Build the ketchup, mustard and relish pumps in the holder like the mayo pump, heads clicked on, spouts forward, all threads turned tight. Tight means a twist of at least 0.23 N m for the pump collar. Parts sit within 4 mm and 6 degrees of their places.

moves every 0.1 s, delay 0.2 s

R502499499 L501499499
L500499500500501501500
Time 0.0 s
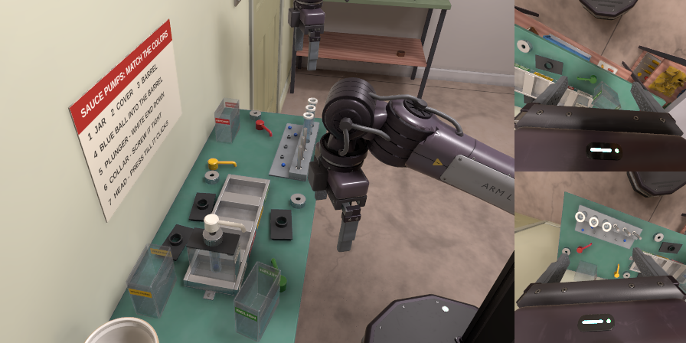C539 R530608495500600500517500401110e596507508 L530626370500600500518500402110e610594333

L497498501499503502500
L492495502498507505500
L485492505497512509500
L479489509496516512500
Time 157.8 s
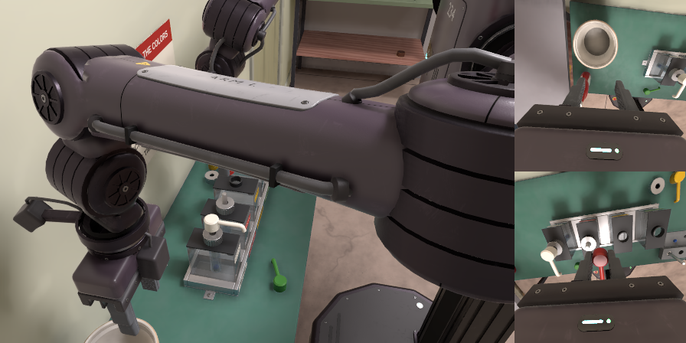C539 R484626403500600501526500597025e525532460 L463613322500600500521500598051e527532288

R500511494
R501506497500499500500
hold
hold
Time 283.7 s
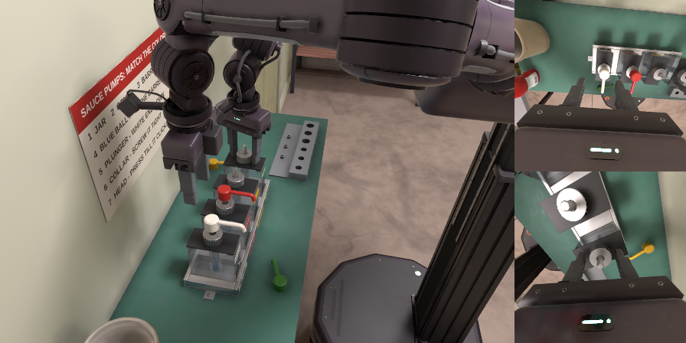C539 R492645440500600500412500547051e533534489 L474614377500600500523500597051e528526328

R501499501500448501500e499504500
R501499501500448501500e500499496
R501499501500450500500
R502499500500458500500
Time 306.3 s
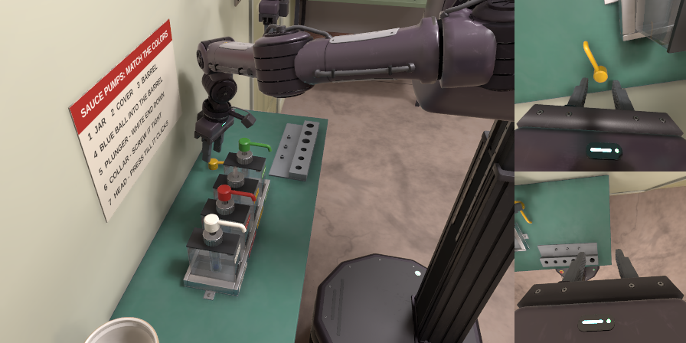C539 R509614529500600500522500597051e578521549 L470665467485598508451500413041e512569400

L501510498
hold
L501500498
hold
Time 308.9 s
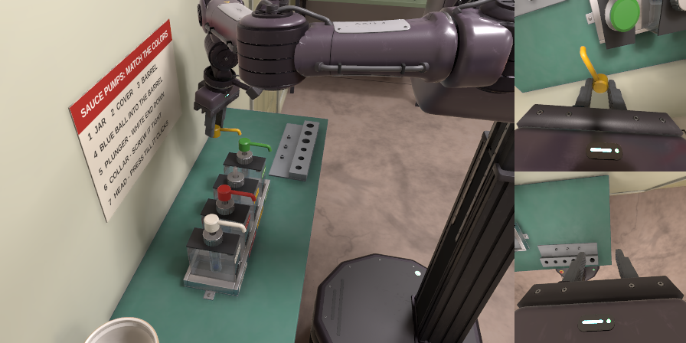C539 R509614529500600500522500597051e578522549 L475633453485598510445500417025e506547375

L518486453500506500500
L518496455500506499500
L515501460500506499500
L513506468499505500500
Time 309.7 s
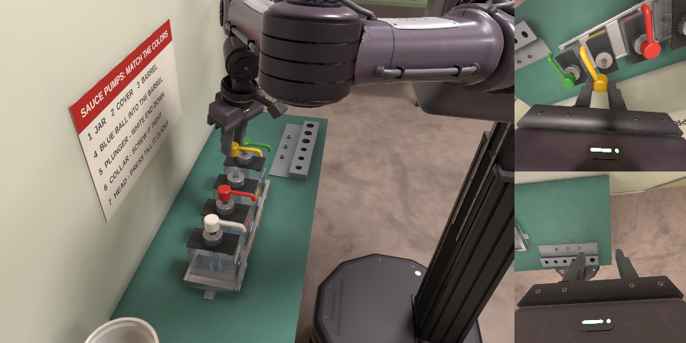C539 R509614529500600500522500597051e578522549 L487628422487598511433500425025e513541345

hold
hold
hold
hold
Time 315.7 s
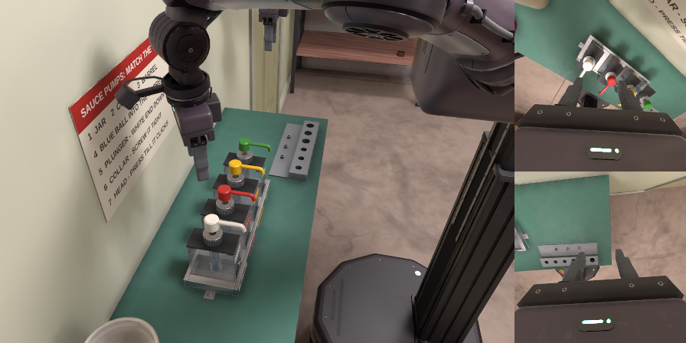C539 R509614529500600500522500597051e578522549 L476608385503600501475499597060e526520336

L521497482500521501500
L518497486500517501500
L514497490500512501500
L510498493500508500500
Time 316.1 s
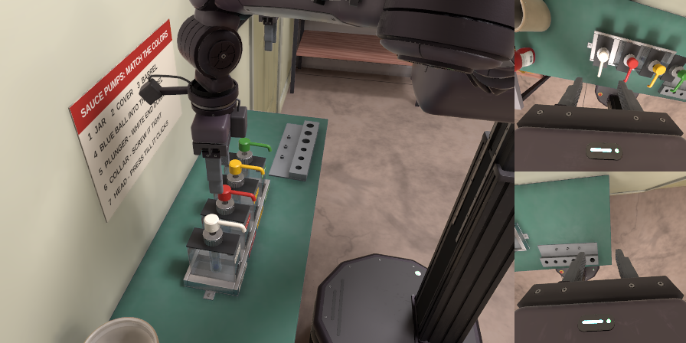C539 R509614529500600500522500597051e578522549 L485606376500600501512499599060e535521325

L506499496500505500500
L503499498
hold
hold
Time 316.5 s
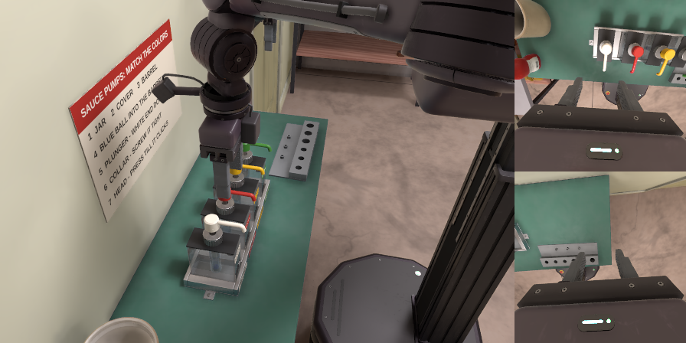C539 R509614529500600500522500597051e578522549 L488606373500600501523500597060e539524320

hold
hold
hold
L501499501
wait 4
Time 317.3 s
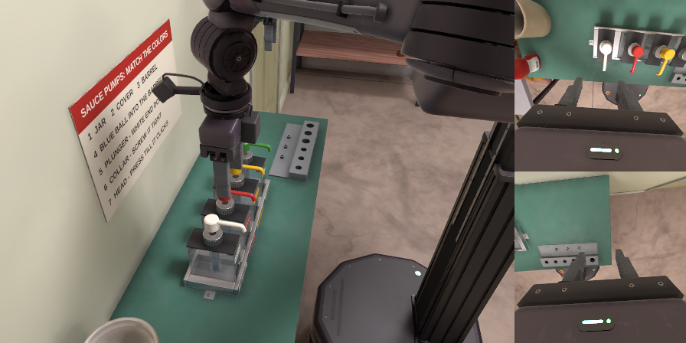C539 R509614529500600500522500597051e578522549 L488606373500600500523500597060e539523320

hold
hold
hold
hold
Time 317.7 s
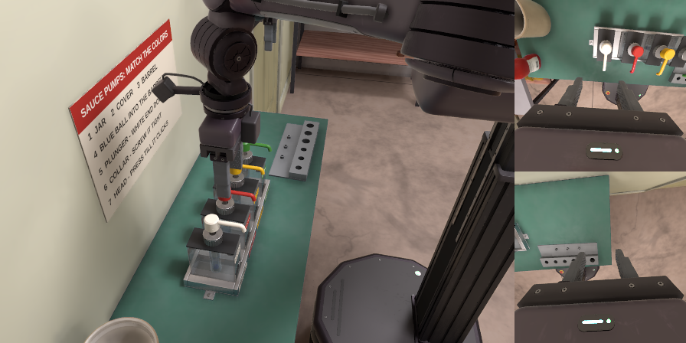C539 R509614529500600500522500597051e578522549 L488606373500600500523500597060e539523320

hold
hold
hold
hold
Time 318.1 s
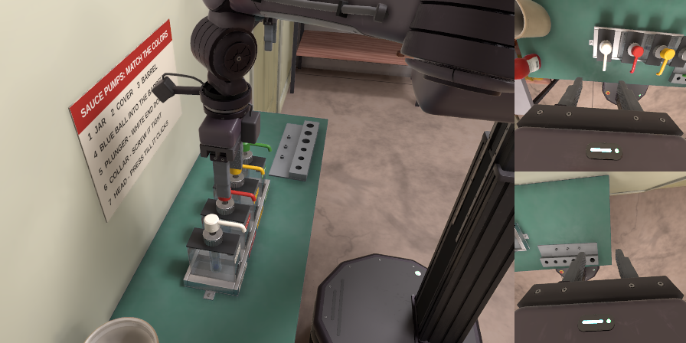C539 R509614529500600500522500597051e578522549 L488606373500600500523500597060e539523320

done
